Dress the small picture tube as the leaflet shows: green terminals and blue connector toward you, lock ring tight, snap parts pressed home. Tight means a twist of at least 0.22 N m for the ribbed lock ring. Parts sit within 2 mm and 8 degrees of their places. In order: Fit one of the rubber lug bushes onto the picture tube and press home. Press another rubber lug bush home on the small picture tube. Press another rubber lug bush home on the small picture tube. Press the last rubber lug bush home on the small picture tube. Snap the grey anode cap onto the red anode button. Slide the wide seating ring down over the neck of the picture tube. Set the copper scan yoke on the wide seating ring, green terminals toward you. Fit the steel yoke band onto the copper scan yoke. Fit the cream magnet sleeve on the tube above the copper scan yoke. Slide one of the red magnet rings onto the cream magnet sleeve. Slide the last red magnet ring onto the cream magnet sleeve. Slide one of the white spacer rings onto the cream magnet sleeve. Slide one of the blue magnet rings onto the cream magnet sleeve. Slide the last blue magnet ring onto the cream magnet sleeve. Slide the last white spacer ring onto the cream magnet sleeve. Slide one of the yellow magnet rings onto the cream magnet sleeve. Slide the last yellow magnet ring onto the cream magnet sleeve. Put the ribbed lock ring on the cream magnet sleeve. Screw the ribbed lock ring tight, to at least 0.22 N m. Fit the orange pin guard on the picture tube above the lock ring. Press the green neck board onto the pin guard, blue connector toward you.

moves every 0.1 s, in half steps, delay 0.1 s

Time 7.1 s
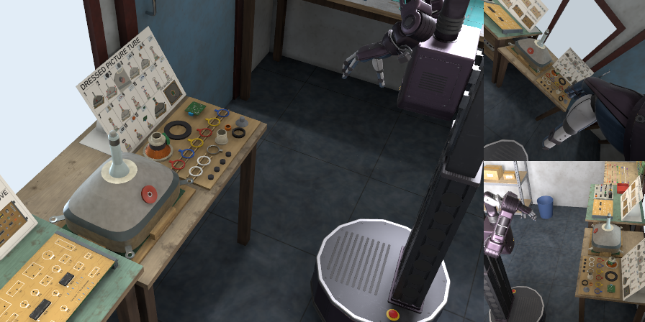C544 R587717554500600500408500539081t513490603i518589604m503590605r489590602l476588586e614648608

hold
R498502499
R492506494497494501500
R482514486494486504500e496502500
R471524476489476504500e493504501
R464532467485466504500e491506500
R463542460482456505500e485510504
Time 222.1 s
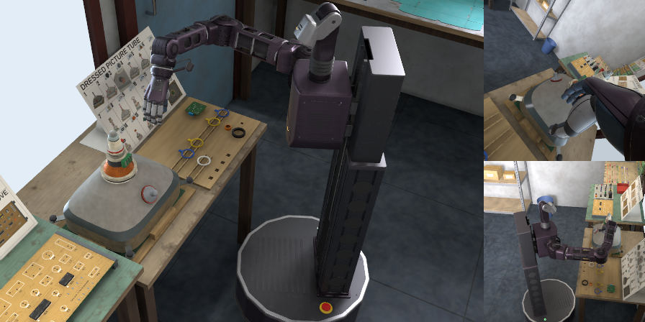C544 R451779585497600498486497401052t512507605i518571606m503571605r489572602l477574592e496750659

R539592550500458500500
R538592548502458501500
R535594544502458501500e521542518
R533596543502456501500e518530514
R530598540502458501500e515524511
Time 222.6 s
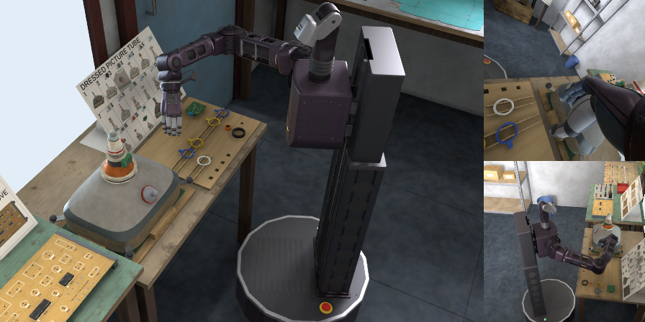C544 R460801597498600497520498402052t512507605i518571606m503571605r489572602l477574592e501761665

R528598536500458500500e509522504
R524590530500462500500e502520496
R518580523499466502500e496520489
R513566515501474503500e494512489
R509552509e495508491
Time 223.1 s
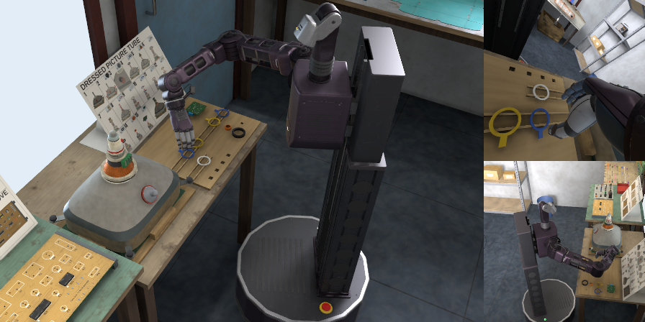C544 R465821604498600496548497412052t512507605i518571606m503571605r489572602l477574592e502765665

R505534504502494501500
hold
R503504499
hold
hold
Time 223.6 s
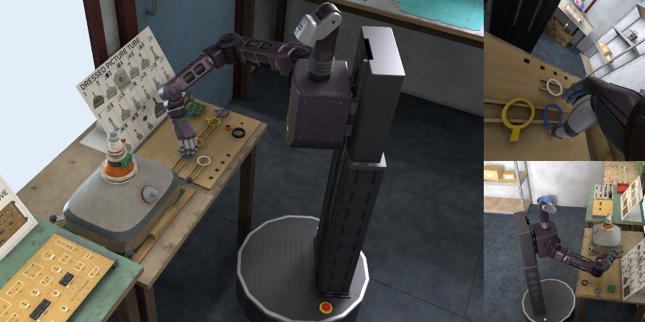C544 R466829605498600496554498416052t512507605i518571606m503571605r489572602l477574592e502767664

R501510498
R501522498
R501528498
R501524498
R501518498
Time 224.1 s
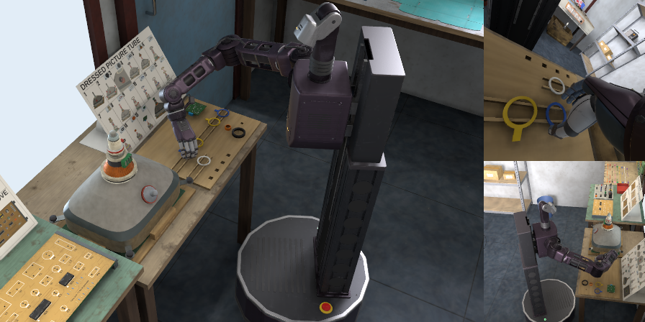C544 R466832605498600496554498416052t512507605i518571606m503571605r489572602l477574592e502769663

R501510498
R501506498
hold
hold
hold
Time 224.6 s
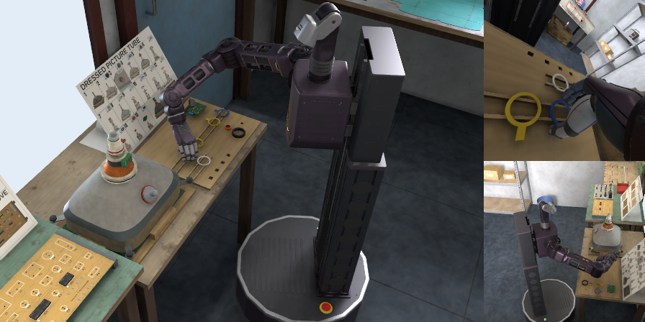C544 R466835605498600496554498416052t512507605i518571606m503571605r489572602l477574592e502770662

Rt500504500i500496500m500495500r500495500l500495500
hold
Ri500495500m500495500r500495500
Rt500504500i500495500m500495500r500499500l500496500
Rt500504500i500495500m500495500l500496500
Rt500500499i500495500m500499500l500496500
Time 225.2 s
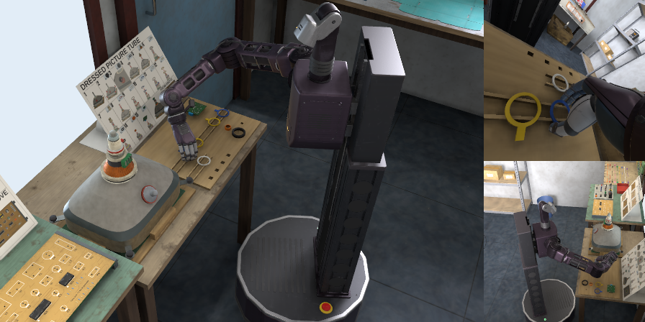C544 R466835605498600496554498416043t512510605i518566606m503566605r490569602l477568592e502770662

Rt500501500i500499500l500494500
Rt500505499i500498499m500499499
Ri500499500
Rt501506500m500498500
Ri500498500
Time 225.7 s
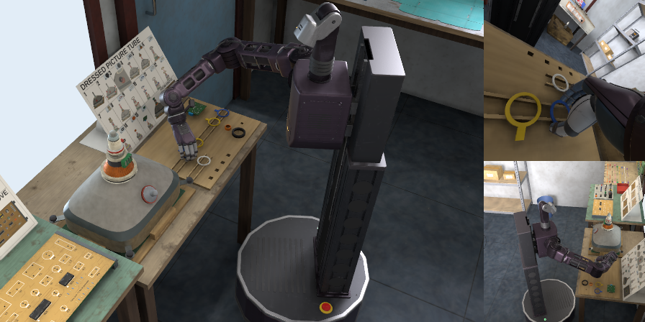C544 R466835605498600496554498416041t512511604i518564605m503565605r490569602l477561592e502770662

Ri499497499m500497500
hold
hold
R501494498
R501490498
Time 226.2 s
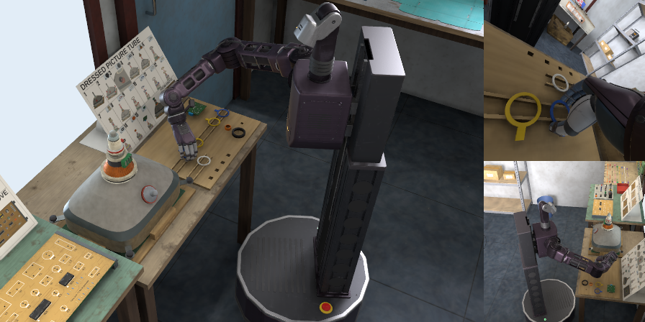C544 R466835605498600496554498416041t513511605i517564605m503565606r489569602l477561592e501770662

R501482498
R503476499t499505499
R500462496500504500500
R497448492500508500500
R490432483500518500500e501464513
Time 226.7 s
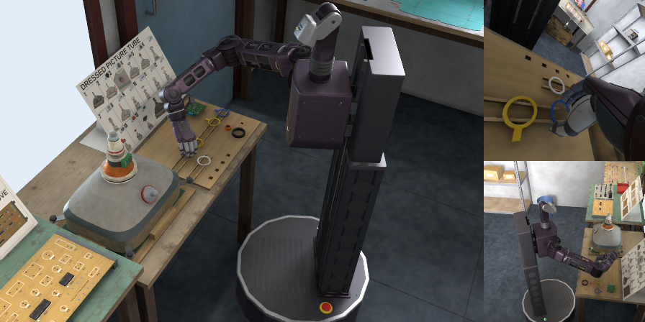C544 R466831605498600496553498415041t513511604i517564605m503565606r490568602l477561592e502768663

R485420474500528500500e499456513
R479410464500538500500e496450509
R472404459500542500500
R468400453500542500500
R467400450498542499500
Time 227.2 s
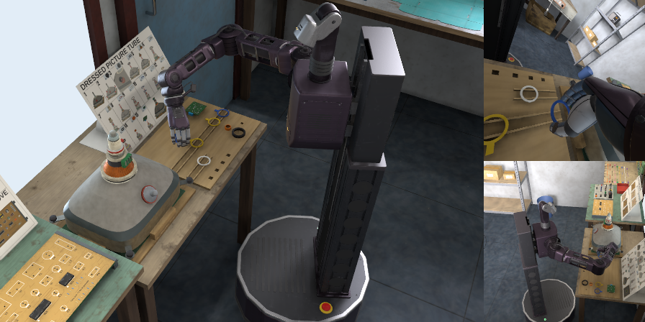C544 R462812599497600497532498405041t512511604i517564605m503565606r490568602l477561592e501758665

R466404448498542499500
R465406445500544500500
R462406442500544500500e479434469
R463408440500544500500
R460410438500544500500
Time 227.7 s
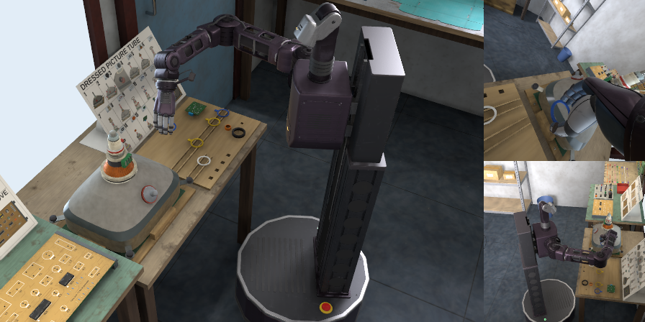C544 R452787586497600498493498400041t512511604i517564605m503565606r490568602l477561592e495742658

R460414438500542500500
R457414435499542502500
R456416432499544502500
R455420430499544502500e485434425
R451422428500544500500e488434414
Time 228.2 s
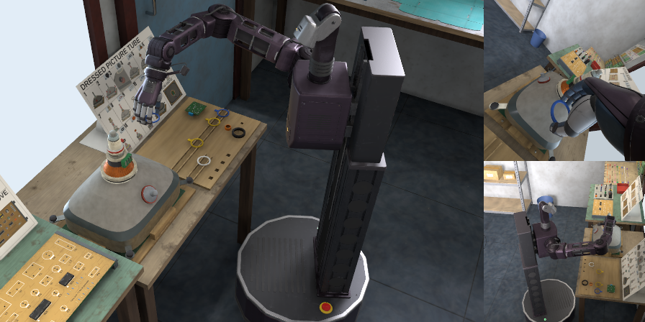C544 R442768573496600499462498407041t512511604i517564605m503565606r490568602l477561592e491731647

R450428425500542500500
R449434423499542502500
R448444420501542503500
R446454419501542503500
R451474423501538503500
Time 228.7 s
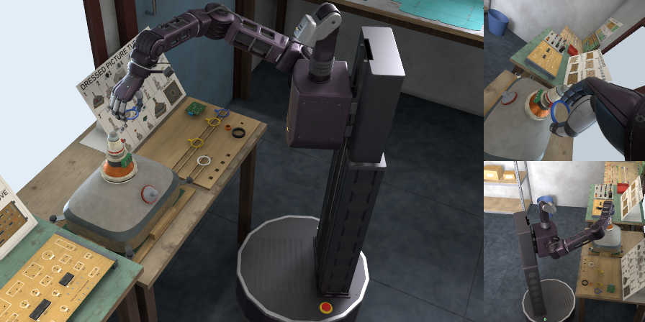C544 R430752555497600500432498426041t512511604i517564605m503565606r490568602l477561592e489718623

R457496435499532502500
R471518457500520500500
R485530476500510500500
R495526491
hold
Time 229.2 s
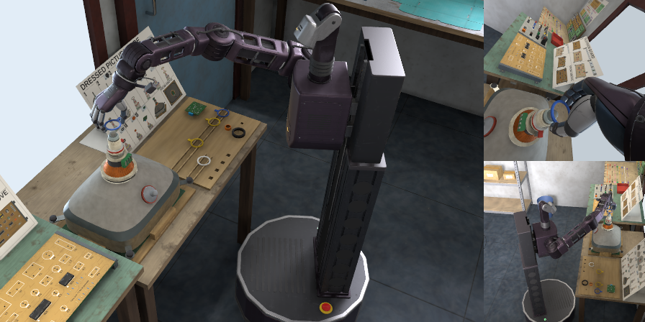C544 R421751542498600501418499443041t512511604i517564605m503565606r490568602l477561592e489721600

hold
hold
R503502499506500507500
R503506499509500510500e496504505
R503516497509500509500
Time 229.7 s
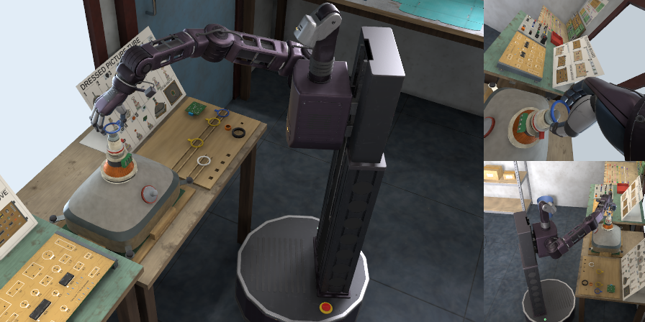C544 R421753542496600502418498443041t512511604i517564605m503565606r490568602l477561592e489721600

R503528499
R503536499e488524512
R502536501e486530516
R503530499
R503526499
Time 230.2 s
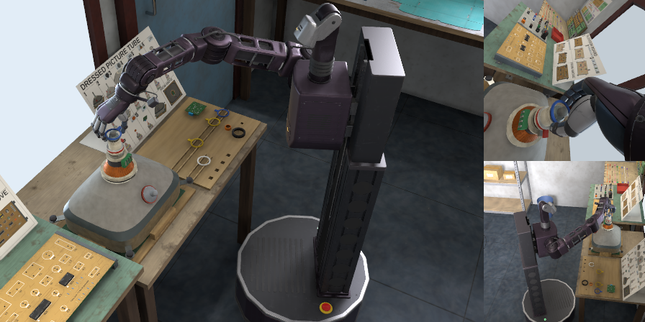C544 R421759542492599506418497443041t512511604i517564605m503565606r490568602l477561592e487726603

R503524499
R503526499
R501528498
R501528498
R503522499
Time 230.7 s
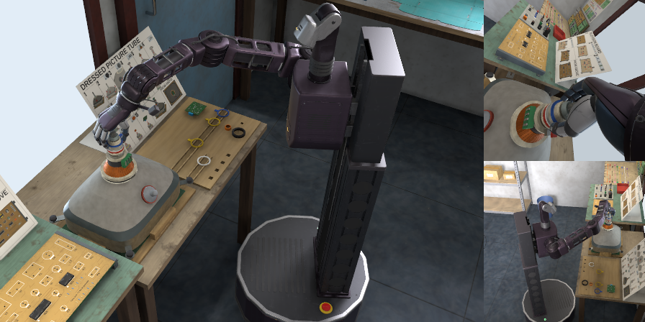C544 R421766541492599506418497443041t512511604i517564605m503565606r490568602l477561592e485729604

R503514499
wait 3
Rt500502500i500499500m500499499
Rt500501500i500501500m500500501
Rt500498500i500502500m500502500r500502500l500502500
Rt500496500i500504500m500504500r500505500l500505500
Rt500495500i500505500m500505500r500504500l500506500
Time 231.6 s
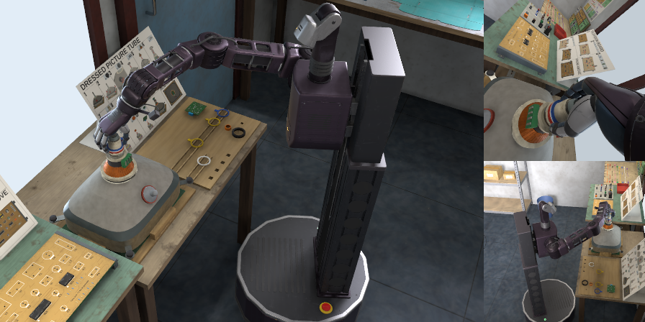C544 R421769541492599506418497443043t512510604i517565605m503566606r490568602l477561592e485731605

Rt500497500m500506500r500502500l500507500
Ri500503500m500503500l500509500
Rt501501500i500502500
hold
hold
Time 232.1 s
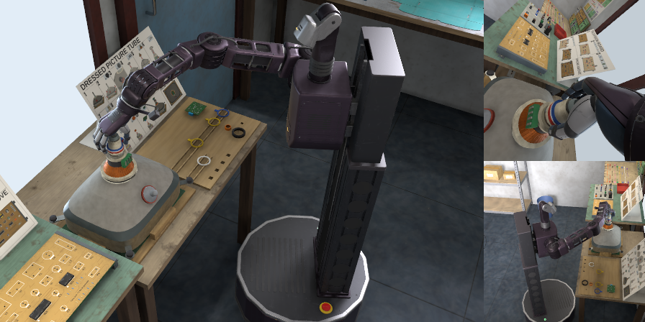C544 R421769541492599506418497443052t512506604i517571605m503571606r489572602l476573592e485731605

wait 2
R503490499
R503476499
R503458499
R503440499
R509426510500498500500
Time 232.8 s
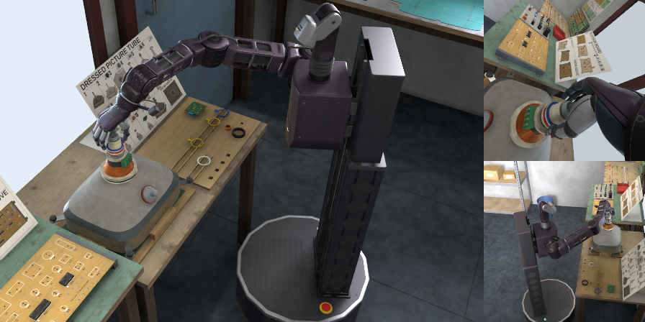C544 R421764541492599506418497443052t513507604i517571605m503571606r489572602l476574592e485729604

R520422529500492500500
R537436556498484499500
R551466582498476499500
R561494599498470499500
R566514604501466498500
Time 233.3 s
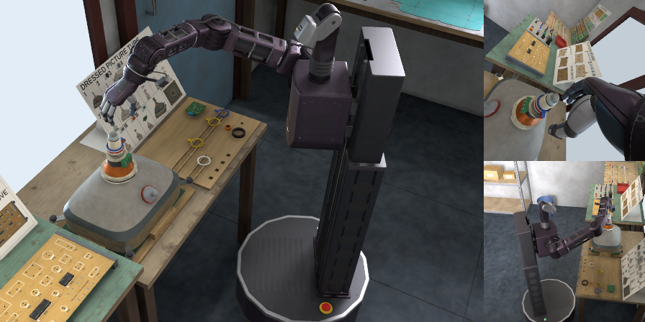C544 R428751553491600505425496434052t513507604i517571605m503571606r489572602l476574592e487722616

R568524603501466498500e522524637
R567530600499466497500e531530628
R565536599499466497500
R564540598500466496500
R563546596502466496500
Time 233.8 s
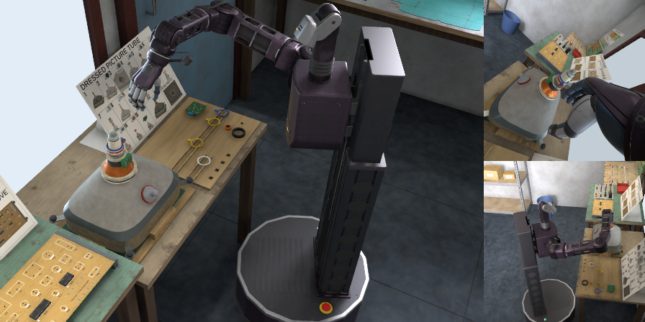C544 R444758579491600501448496415052t513507604i517571605m503571606r489572602l476574592e494731653

R562548593502466496500
R562552593501466498500
R560554592499468497500e564542579
R562558593500466496500
R561558590502466496500
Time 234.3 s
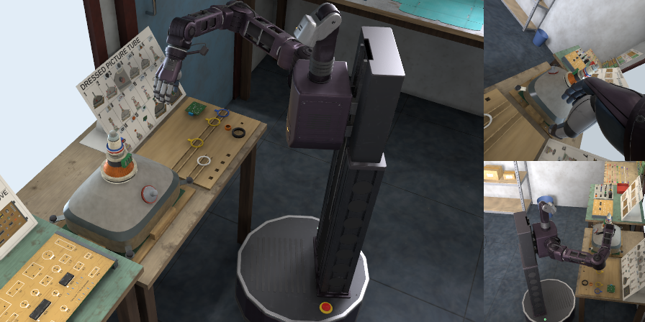C544 R457768600491600499470496405052t513507604i517571605m503571606r489572602l476574592e505740670

R559562590502466496500
R558562587501468498500
R558566587501466498500
R556568586501466498500
R555568583502466496500
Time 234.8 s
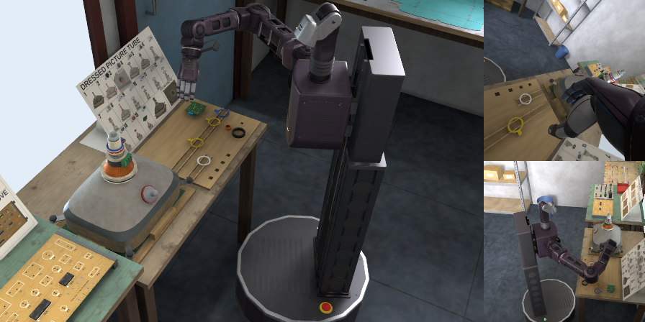C544 R470783621493600497497497400052t513507604i517571605m503571606r489572602l476574592e522749684

R553570583502468496500
R551572582502468496500
R550574579501468498500
R550578579501466498500
R549580577501466498500
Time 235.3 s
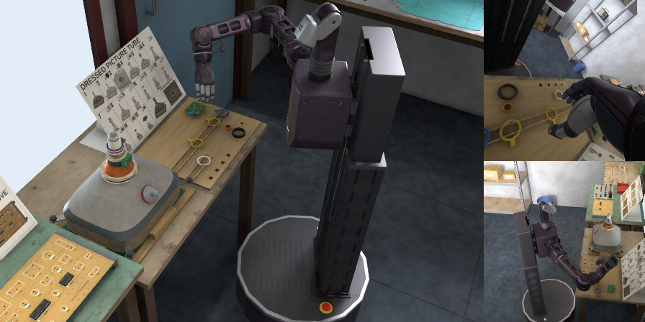C544 R484802643496600495526497404052t513507604i517571605m503571606r489572602l476574592e538755690

R546582573503468499500e525504507
R544584568503468499500e514500504
R539580561503470499500e502500501
R531574549503474499500
R522562534502480501500
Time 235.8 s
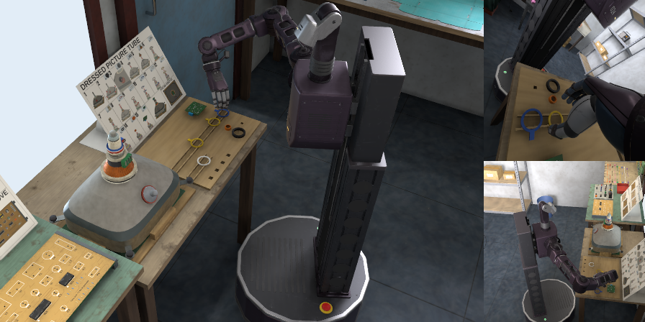C544 R493820658498600495548497412052t513507604i517571605m503571606r489572602l476574592e541755691

R515550520
R507532510
R502516501
hold
hold
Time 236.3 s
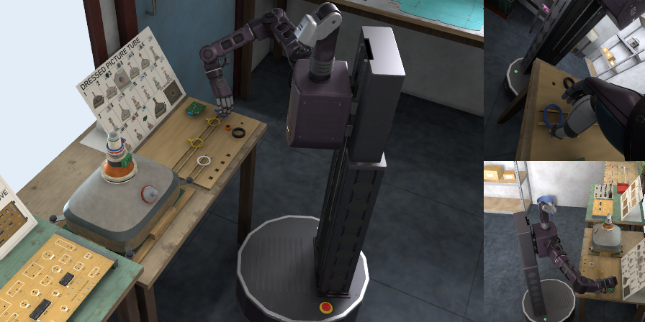C544 R496829662498600495554497416052t513507604i517571605m503571606r489572602l476574592e540758690

hold
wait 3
R498498499
hold
hold
hold
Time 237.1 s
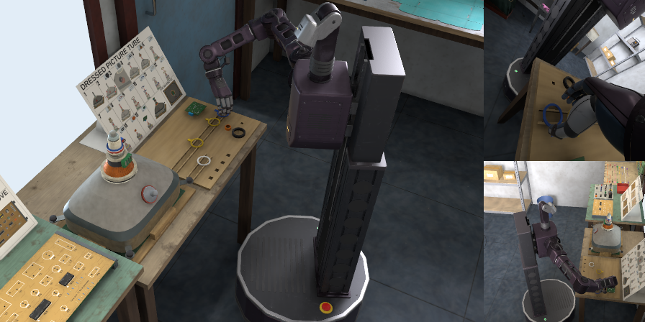C544 R495829662498600496554498416052t513507604i517571605m503571606r489572602l476574592e540758690

R501512498501498498500
R501522498
R499528497
R499524497
R501518498
R501512498502500501500
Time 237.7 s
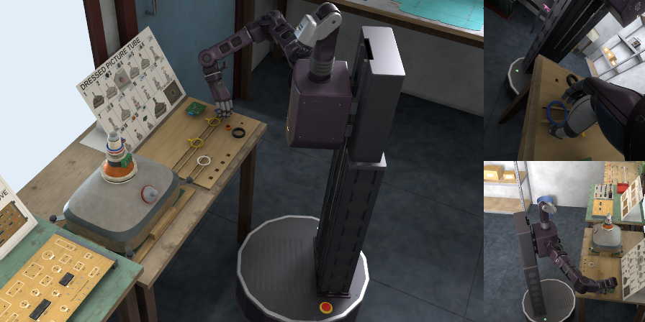C544 R495834662499600496554497416052t513507604i517571605m503571606r489572602l476574592e538760689

hold
hold
hold
R503498499t500506500i500494500m501495499r500495500l501496500
hold
Rt500506500m500495500r500495500
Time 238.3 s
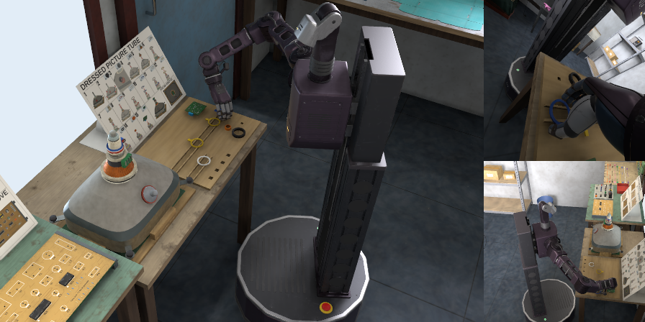C544 R495835662498600496554498416050t513508604i517570605m503571605r489571602l477573592e538760689

Rt500505500i500495500m500496500r500495500l500497500
Rt500499500i501500500m500496500r500495500l500497500
Rt500502500i500499500m501500500r500495500l500494500
Rt500505500i500499500r500499500
R500500500t500507500i500498500m500501500
Rt500506500m499499500l500498500
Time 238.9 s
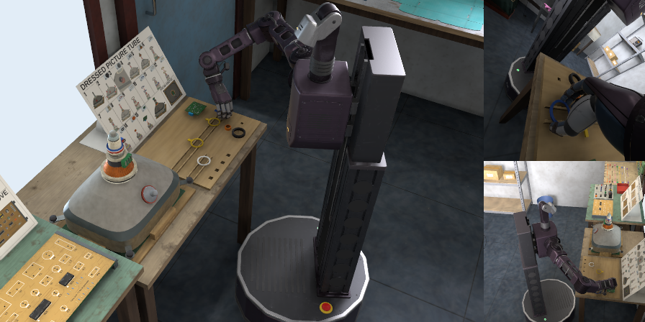C544 R496835662498600496554498416042t513512604i518566605m504567605r489566602l477564592e538760689

Ri500497500m499498500
Rt500504500
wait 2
R501496498
R501490498
R501482498
R499476497
R495464491500502500500
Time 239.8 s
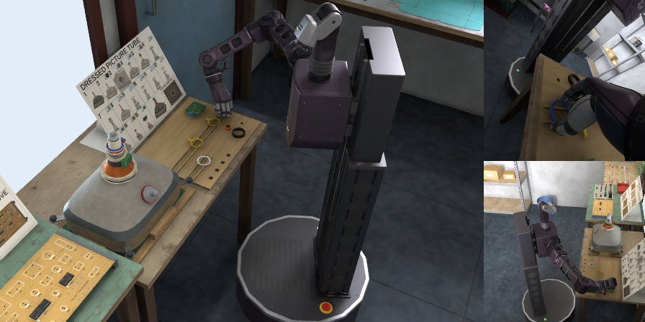C544 R496834662498600496554498416041t512512605i518566605m503567605r490565602l477562592e538760690

R490452483500506500500
R480438465500514500500
R470432449500522500500
R459426434500528500500
R453424422498532499500e480484496
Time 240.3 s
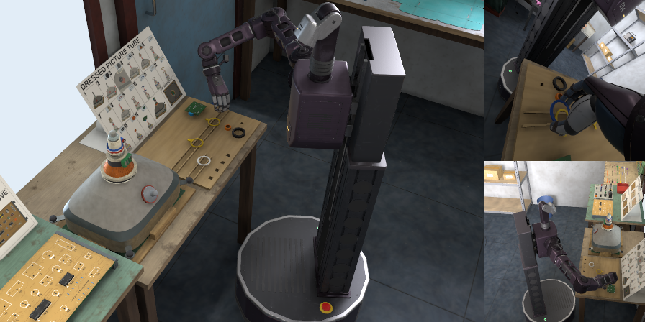C544 R491820655498600497545498411041t512512605i518566605m503567605r490565602l477562592e539756690

R450424416498534499500e468480493
R448426411498534499500
R447430413500534500500
R446430410500534500500
R446432410500534500500
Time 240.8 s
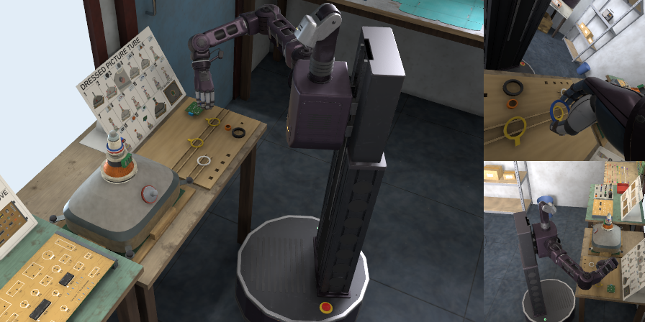C544 R480804637498600497522498402041t512512605i518566605m503567605r490565602l477562592e532753688

R447434408500534500500
R445434408499534502500
R445434408497534501500
R445436408497534501500
R445438408500534500500e438460453
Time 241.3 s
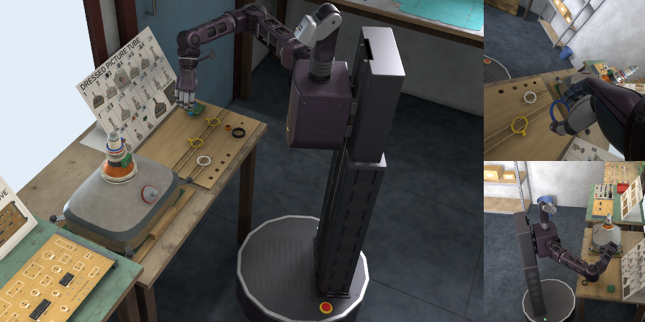C544 R467789616497600498494498400041t512512605i518566605m503567605r490565602l477562592e518748681

R445438408500534500500e436452443
R444438405500534500500
R444440405499534502500
R444442405499534502500
R444442405499534502500
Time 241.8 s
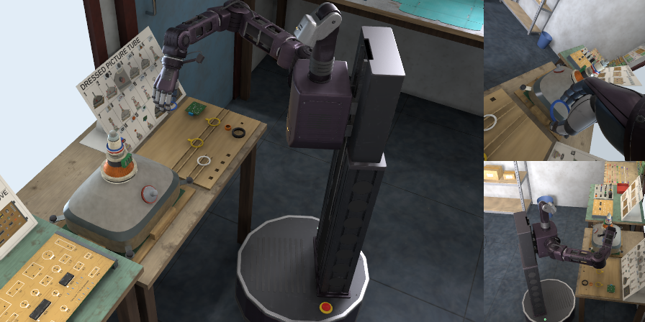C544 R453774594497600499467498406041t512512605i518566605m503567605r490565602l477562592e502738667

R442442404499534502500e455444410
R442444404501534503500
R444446405501534503500
R442448404500534500500
R440450403500534500500
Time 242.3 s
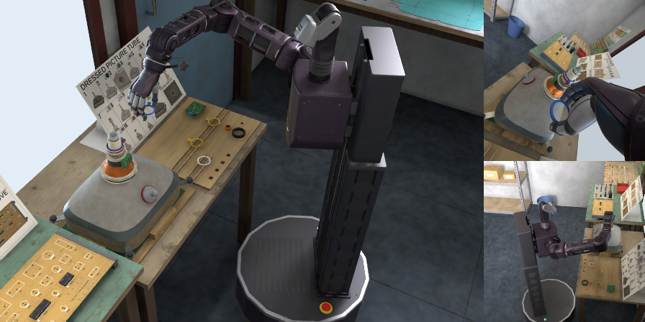C544 R439760571497600500443498418041t512512605i518566605m503567605r490565602l477562592e492726645

R440454403499534502500
R443460402501532503500t501504500i499497500r500499500
R448472411501530503500
R454486425501524503500
R468506449499516502500
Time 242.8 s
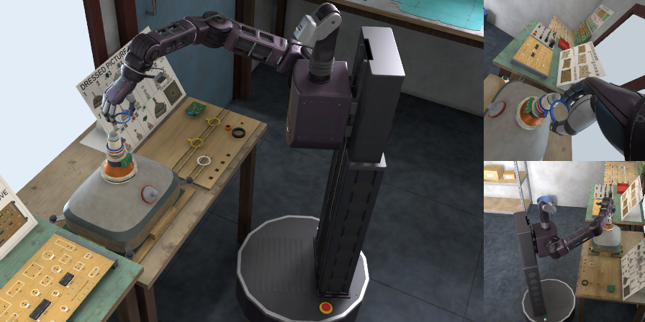C544 R425750549497600501423498436041t513512605i517566606m503567605r490564602l477562592e487720613

R482518468499508502500
R490516487
R497508497
hold
hold
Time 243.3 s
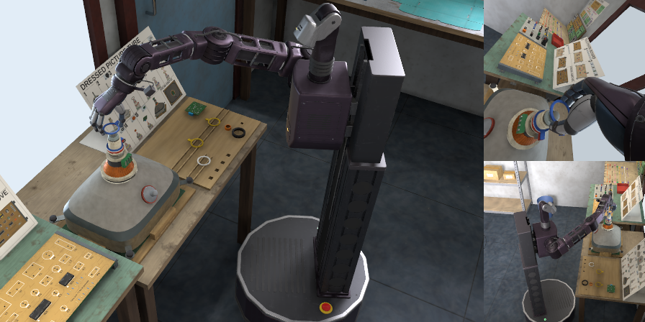C544 R420752541497600501419498442041t513512605i517566606m503567605r490564602l477562592e488723600

hold
hold
hold
R504500500t499505499m501499500r500499500
hold
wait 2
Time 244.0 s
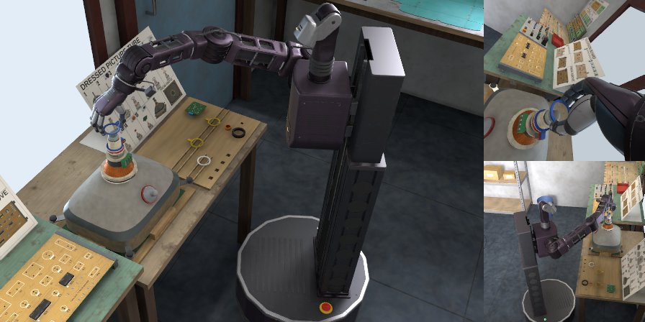C544 R421753541496600501419497442041t513512605i517566606m504567606r490564602l477562592e488723601

R504512500500502500500
R504526502
R504536502
R504536502
R503530499
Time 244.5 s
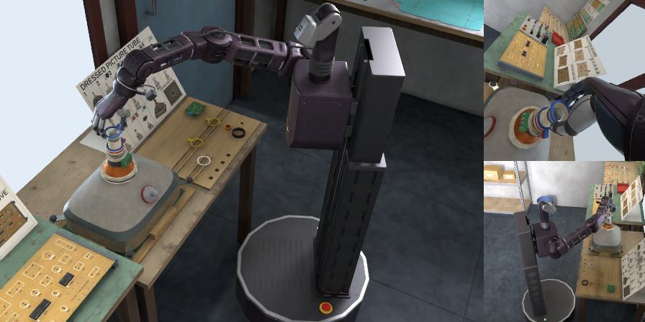C544 R421757542496600501418497443041t512512604i517566606m504567606r490563602l477562592e487725603

R503526499
R503524499
R503524499
R503526499
R503524499
